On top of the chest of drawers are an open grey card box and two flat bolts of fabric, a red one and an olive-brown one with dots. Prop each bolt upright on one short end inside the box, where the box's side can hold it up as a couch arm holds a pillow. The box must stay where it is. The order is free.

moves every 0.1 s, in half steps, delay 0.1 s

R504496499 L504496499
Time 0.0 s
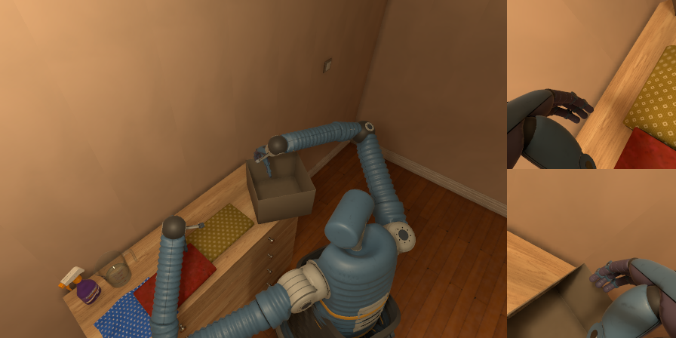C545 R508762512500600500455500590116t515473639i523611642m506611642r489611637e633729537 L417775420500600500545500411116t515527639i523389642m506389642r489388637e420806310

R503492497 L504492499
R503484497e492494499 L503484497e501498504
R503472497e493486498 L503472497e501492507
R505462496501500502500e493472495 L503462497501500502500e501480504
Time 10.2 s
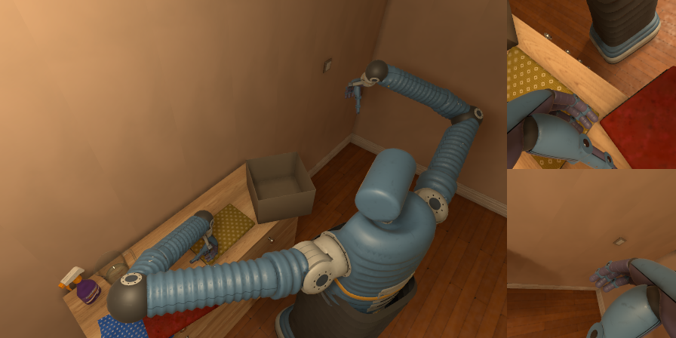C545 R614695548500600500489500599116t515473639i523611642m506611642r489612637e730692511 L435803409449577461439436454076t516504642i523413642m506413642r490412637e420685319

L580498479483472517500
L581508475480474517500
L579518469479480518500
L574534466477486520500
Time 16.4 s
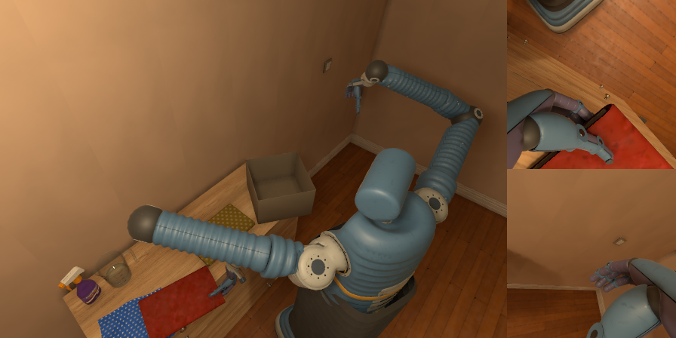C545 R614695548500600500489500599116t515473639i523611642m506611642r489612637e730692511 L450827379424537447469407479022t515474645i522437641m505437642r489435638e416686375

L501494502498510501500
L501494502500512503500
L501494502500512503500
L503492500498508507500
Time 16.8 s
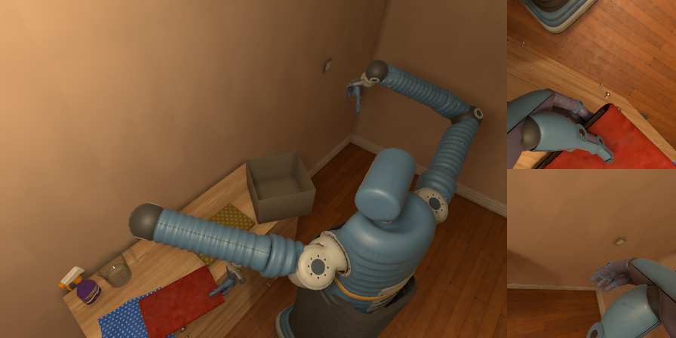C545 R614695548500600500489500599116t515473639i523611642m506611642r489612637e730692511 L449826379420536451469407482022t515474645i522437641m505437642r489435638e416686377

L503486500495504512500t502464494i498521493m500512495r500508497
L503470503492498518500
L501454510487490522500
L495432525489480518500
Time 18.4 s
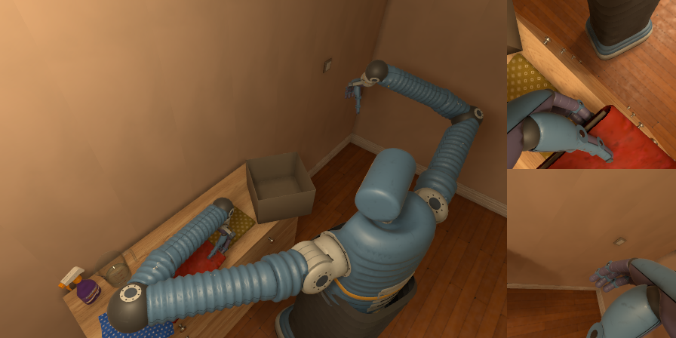C545 R614695548500600499489501599116t515473639i523611642m506611642r489612637e730692511 L452779402448567447453426452020t515472646i522437642m506437642r489435638e420690315

Re500500500 L505460509513498491500e500642463
Re500500500 L505462509511498491500e504632480
R503498500 L506456510512498490500e506608492
L509446511518496484500e512600490
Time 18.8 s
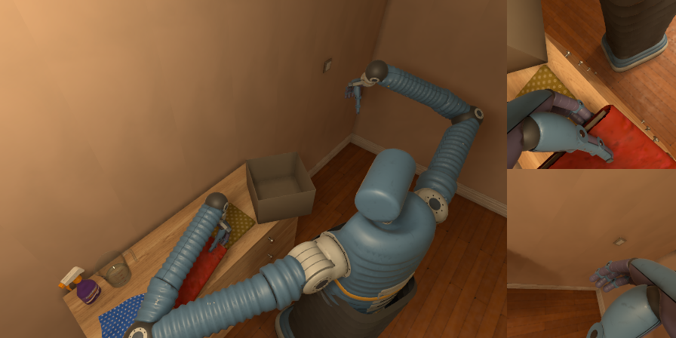C545 R614695548500600500489500599116t515473639i523611642m506611642r489612637e730692511 L453773405456576453447436444020t515472646i522437642m506437642r489435638e420726306

L513434515524496482500e512584495
L514430520527496479500e510564505
L514426522527498479500e505542509
L514428525527498477500e503534513
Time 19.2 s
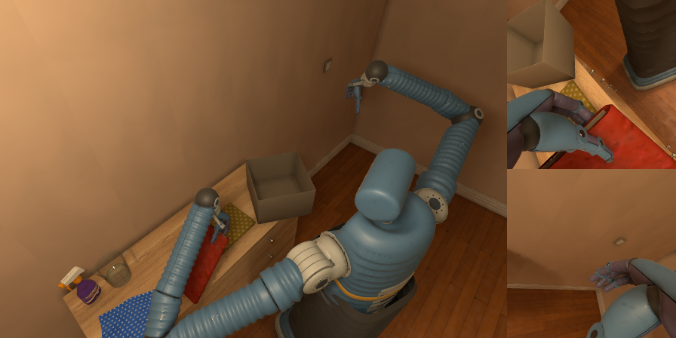C545 R614695548500600500489500599116t515473639i523611642m506611642r489612637e730692511 L456762409470589467441455433020t515472646i522437642m506437642r489436638e423748305

L514430525527498477500e502534514
L514432525527498477500e502530517
L516432525529500478500e502526517
L518430527529500478500e499524517
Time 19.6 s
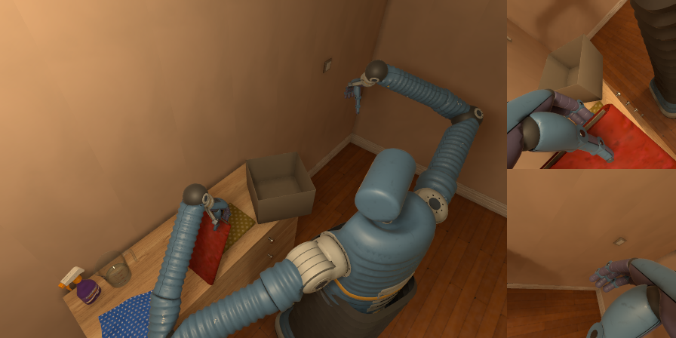C545 R614695548500600499489500599116t515473639i523611642m506611642r489612637e730692511 L459748416488598487436482426020t516473646i522437642m506437642r489436638e425757309

L518432530529500475500t502464493m500511496e500522524
L519432534529502475500e497524527
L520432536529504475500e497532542
L521432540529506475500e495532549
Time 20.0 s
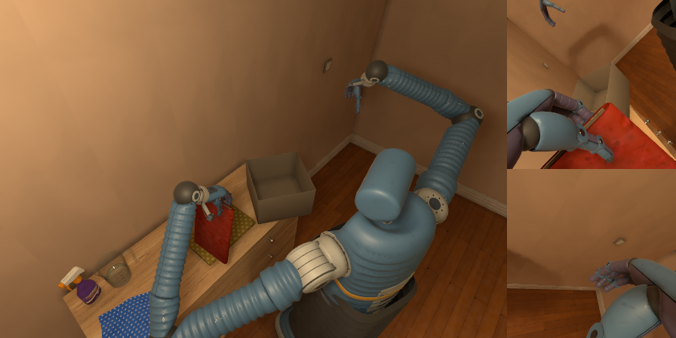C545 R614695548500600500489500599116t515473639i523611642m506611642r489612637e730692511 L464733425509599511434514426021t516473645i522436642m506437642r489437638e425762314

L522432544529508475500t501465494e493522551
L524432550526510475500
L528434555525512474500
L532434565523516475500
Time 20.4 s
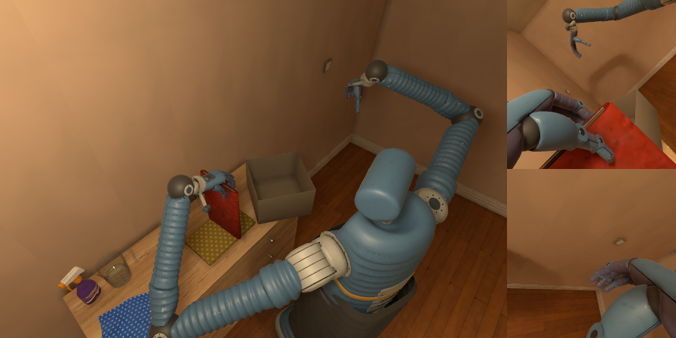C545 R614695548500600500489500599116t515473639i523611642m506611642r489612637e730692511 L469721435526593526435537434021t516473645i522436642m506437642r489437638e423766324

L534436574522520476500e486514601
L534442579519522479500t499465494
L533450582513524481500
L536456588508526485500
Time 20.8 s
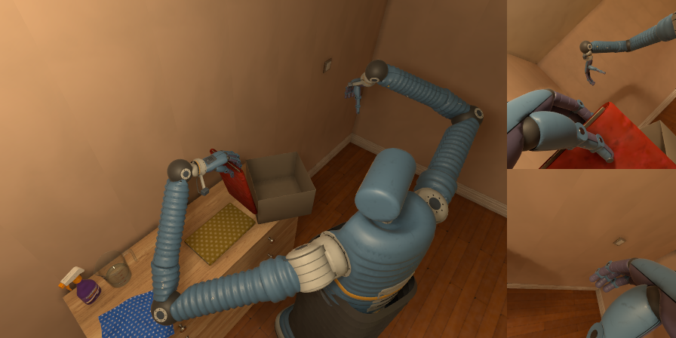C545 R614695548500600500489500599116t515473639i523611642m506611642r489612637e730692511 L477706453548581533435558451021t516473645i522436643m506437642r489437638e420768344

L538460594507528489500
L542466598503528495500
L545472601500528500500
L544478604497526505500
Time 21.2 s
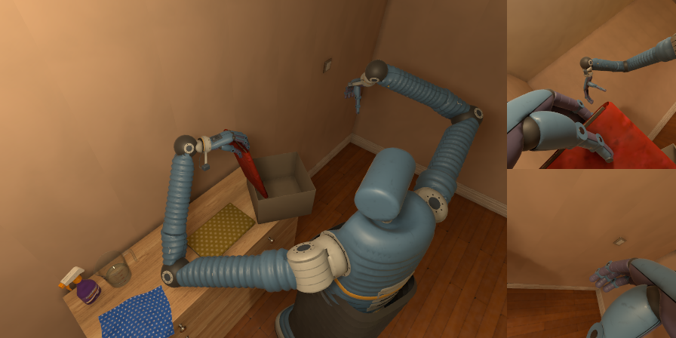C545 R614695549500600500489500599116t515473639i523611642m506611642r489612637e730692511 L486699473559577523430563466021t516473644i522436643m506437642r489437638e421768377

L543484603495524510500
L538490591496520511500t498466495r501507498
L530494575498516513500
L520496551499510511500
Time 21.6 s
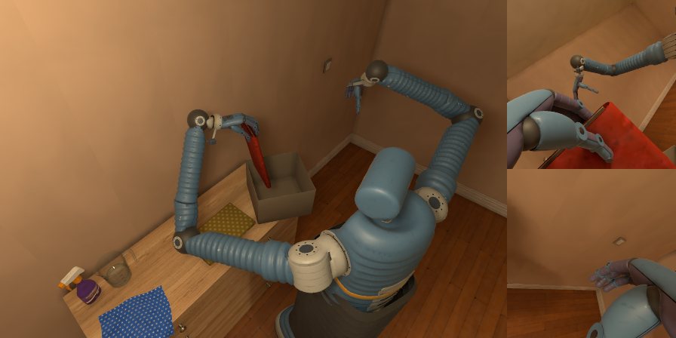C545 R615695549500600499489501599116t515473639i523611642m506611642r489612637e730692511 L493698492557581510422558476021t516473644i522436643m506437642r489436638e428761407

L510496531499506508500
L502494511
hold
hold
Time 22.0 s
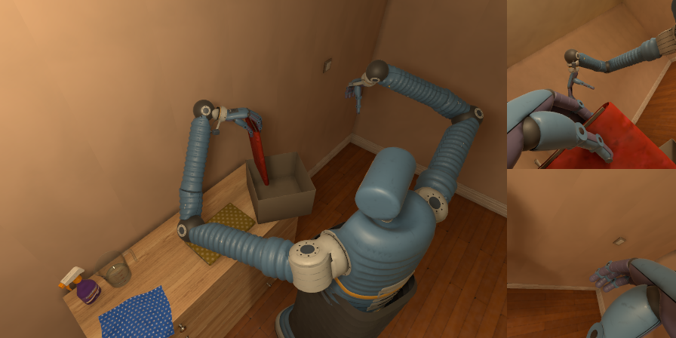C545 R615695549500600499489500599116t515473639i523611642m506611642r489612637e730692511 L497698500552585505417552479021t515473644i522436643m506437643r489436638e431756417

L499496496
hold
hold
hold
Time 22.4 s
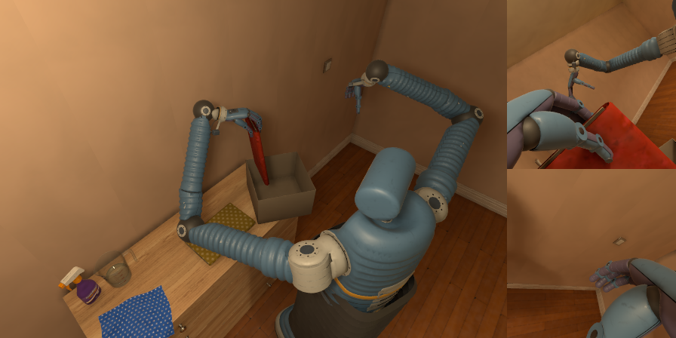C545 R615695549500600499489501599116t515473639i523611642m506611642r489612637e730692511 L496698500553585506417552479021t515473644i522436643m506437643r489436638e431756417

L498494494i499521492r501509497
L496494493
hold
hold
hold
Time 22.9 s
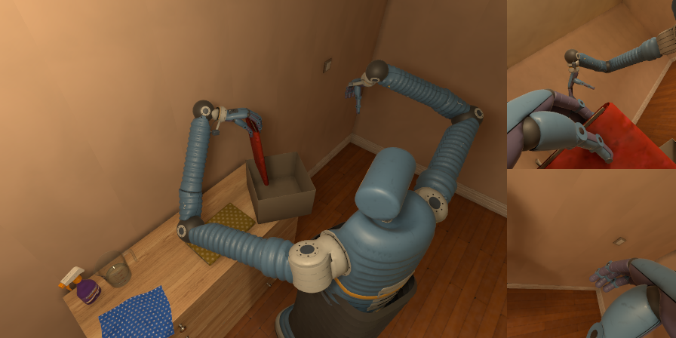C545 R615695549500600499489501599116t515473639i523611642m506611642r489612637e730692511 L496698500553585506417552479021t515473644i523436643m506437643r490436639e431756417

L500514497503502500500
L503538497504504499500
L504564499504504499500e504544480
L506582500503504500500e506552474
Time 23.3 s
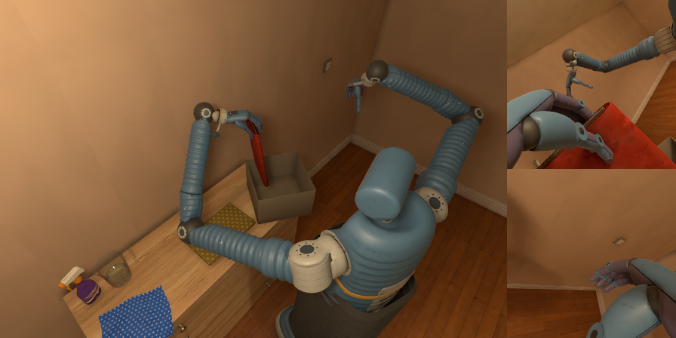C545 R615695549500600499489500599116t515473639i523611642m506611642r489612637e730692511 L497702500553585506417553481021t515473644i523436643m506437643r490436639e432759416

L504594499504506502500e511558472
L504596499e512560471
L503596497503504500500e512558468
L500596497501502502500
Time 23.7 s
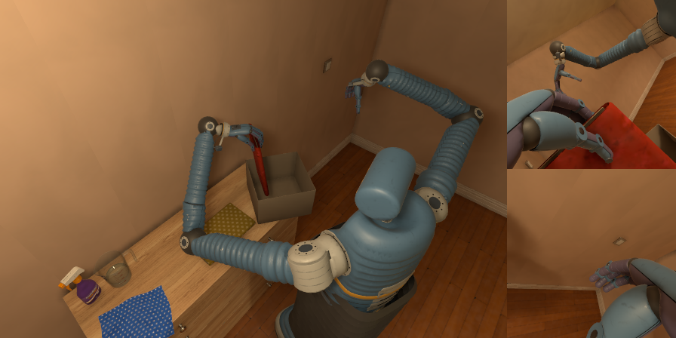C545 R615695549500600499489500599116t515473639i523611642m506611642r489612637e730692511 L498722501552585506416552485021t515473644i523436643m506437643r490436639e433771409

L497592497503502503500
L496590495
L493578495501500502500
L490562495
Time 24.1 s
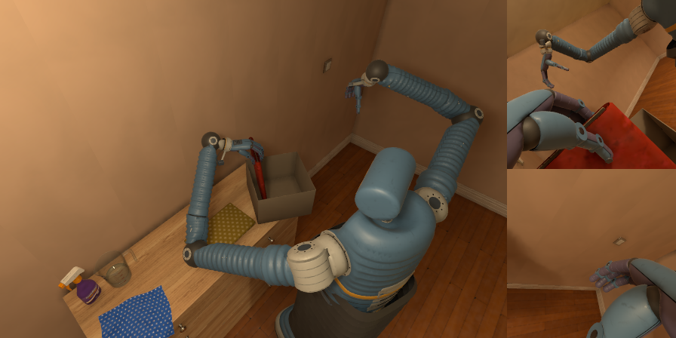C545 R615695549500600499489501599116t515473639i523611642m506611642r489612637e730692511 L498743501551586506415551486021t515473644i523436643m506437643r490436639e435782402

L490544495502500499500
L490530495
L488522495502500496500r500510496
L486516493
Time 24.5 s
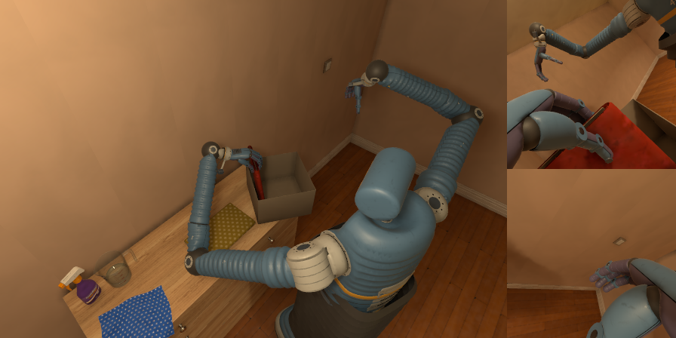C545 R615695549500600499489500599116t515473639i523611642m506611642r489612637e730692511 L496755500551586505416552486021t515473644i523436643m506437643r490436639e437787397

L490508495
L496500495502500499500
L499500498
hold
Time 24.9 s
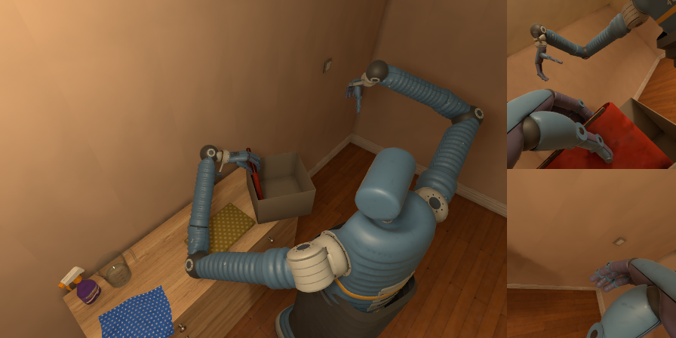C545 R615695548500600500489500599116t515473639i523611642m506611642r489612637e730692511 L495757500553585506416553486021t515473644i524436643m506437643r489436639e437789395

hold
Lt499483499i499511497m500506498r500505498
L500496497t501500500i500500501m500501500r500501500
Lt500501500i500499500m500499500r500499500
hold
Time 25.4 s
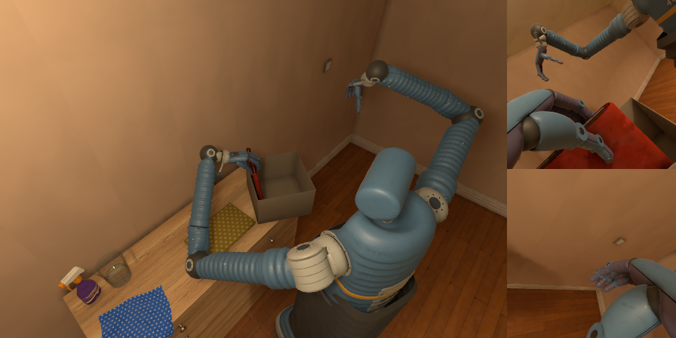C545 R615695549500600499489501599116t515473639i523611642m506611642r489612637e730692511 L495757500553584506417553486023t516474645i524436643m506436643r489435639e437789395

L499494498t499499500i500500499m500499499r500499500
Lt499499500i500499499r500499499
L499492496t499503500i500496499m500496499r500496499e494492502
L499490496t499511500i499492499m500492499r500493498
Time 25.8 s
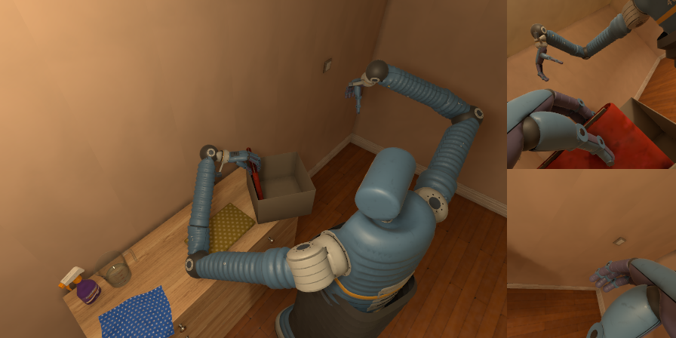C545 R615695549500600499489501599116t515473639i523611642m506611642r489612637e730692511 L495757500553585506417553486028t516477644i524434643m506434643r489433639e437789395

L496480495t500516499i499490499m500489499r500491499
L493466495t500514499i500491500m500491500r500491500
L488444495t500510499i500492500m500492500r500492500
L479428494500500503500t500508499i500491501m500491501r500492500
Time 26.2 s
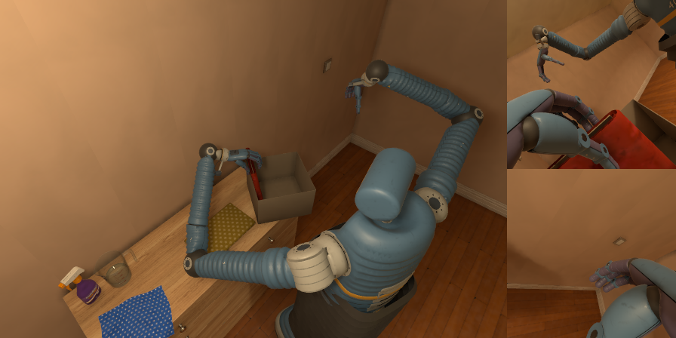C545 R615695549500600500489500599116t515473639i523611642m506611642r489612637e730692511 L494753500553584506417553486054t515492644i523423642m506423642r489423638e436787395

L458434491499496508500t500509498i500490500m500490500r500491500
L436452487497492515500t500507499
L418484484497488524500i500498500m500498500r500498500
L409514486496488529500i500501500m500501500
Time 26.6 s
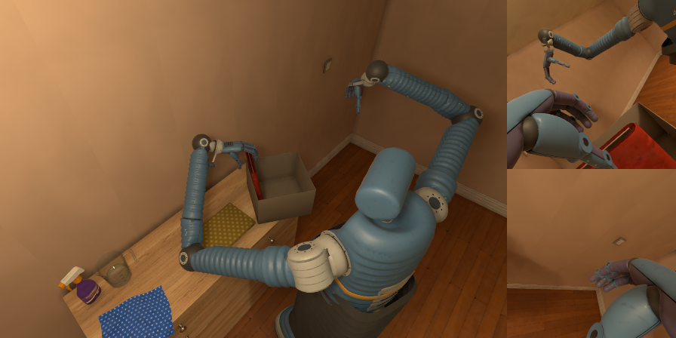C545 R615695549500600499489501599116t515473639i523611642m506611642r489612637e730692511 L486741499548588507414548483076t515502642i523411642m506411642r489412638e431778397

L412536489495488531500i500502500m500502500
L417546492493488532500e476468465
L421554494493490535500i500501500e478470469
L426560497492492536500
